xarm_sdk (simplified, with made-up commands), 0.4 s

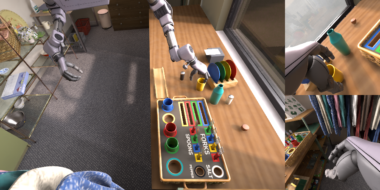R 176 -156 273, 9 72 -69, 96 -25 -14, 26, tips 15 26 125, 22 67 125, 5 67 125, -13 68 122, -33 68 109. L 267 588 131, -1 1 -100, -45 -89 0, 69, tips 15 -5 124, 24 -89 125, 5 -89 126, -11 -40 66, -27 -38 59. Base. Camera 916 177 851, -64 3 -77, 16 98 -9
right.set_servo_cartesian([176.4, -155.7, 273.2, -168.8, -45.4, 67.3])
right.set_gripper_position(231)
right.move_thumb(15.2, 26.0, 124.5)
right.move_index(22.3, 67.4, 125.3)
right.move_middle(5.0, 66.9, 125.4)
right.move_ring(-12.6, 67.8, 121.8)
right.move_little(-32.5, 68.3, 109.5)
left.set_servo_cartesian([266.9, 588.4, 130.8, -179.9, 0.5, -26.9])
left.set_gripper_position(613)
left.move_thumb(14.6, -4.9, 124.4)
left.move_index(24.4, -89.2, 125.4)
left.move_middle(5.0, -89.2, 125.6)
left.move_ring(-11.3, -40.1, 66.1)
left.move_little(-27.1, -37.8, 59.4)
base.move(0.0, 0.0, 0.0)

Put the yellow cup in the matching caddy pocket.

right.set_servo_cartesian([176.6, -155.7, 273.1, -168.8, -45.4, 67.3])
right.set_gripper_position(229)
right.move_thumb(15.3, 25.6, 124.5)
right.move_index(22.3, 67.2, 125.6)
right.move_middle(5.0, 67.2, 125.4)
right.move_ring(-13.0, 67.7, 121.8)
right.move_little(-32.4, 68.4, 109.4)
left.set_servo_cartesian([242.2, 633.6, 126.0, -179.9, 0.1, -22.4])
left.set_gripper_position(617)
left.move_thumb(14.7, -5.2, 124.4)
left.move_index(24.2, -89.4, 125.3)
left.move_middle(5.0, -89.4, 125.6)
left.move_ring(-11.3, -40.1, 66.2)
left.move_little(-27.1, -37.8, 59.5)
base.move(-0.1, 0.1, 0.0)
